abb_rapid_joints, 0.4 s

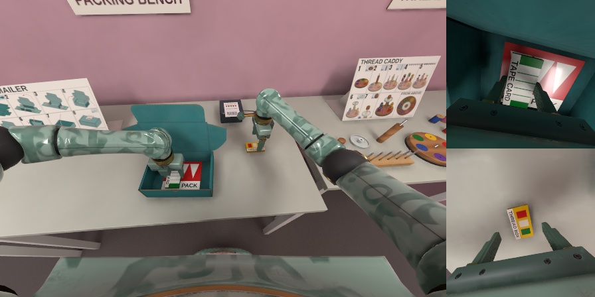R joints 59 14 -49 66 85 -120 -19, 568 -153 865, 1 -1 -100, 100 8 1, 85. L joints 83 43 -109 107 93 -79 93, 416 198 829, 1 0 -100, 0 -100 0, 54. Torso joints 347. Base. Head 0 53. Camera 136 0 1375, 60 0 -80, 0 -100 0
T_ROB_R: MoveAbsJ [59.0,14.4,-48.7,65.8,85.0,-120.4,-19.1], vmax, fine, tool0;
T_ROB_R: g_MoveTo 85.4;
T_ROB_L: MoveAbsJ [82.9,42.8,-109.0,107.1,92.7,-78.8,92.7], vmax, fine, tool0;
T_ROB_L: g_MoveTo 54.1;
Set_torso [347.1];
Set_base [0.0,0.0,0.0];
Set_head [-0.1,53.0];

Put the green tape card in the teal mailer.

T_ROB_R: MoveAbsJ [59.0,14.4,-48.7,65.9,85.1,-120.5,-19.1], vmax, fine, tool0;
T_ROB_L: MoveAbsJ [82.9,42.9,-109.0,107.1,92.7,-78.8,92.5], vmax, fine, tool0;
T_ROB_L: g_MoveTo 69.1;
Set_base [0.0,-0.1,0.0];
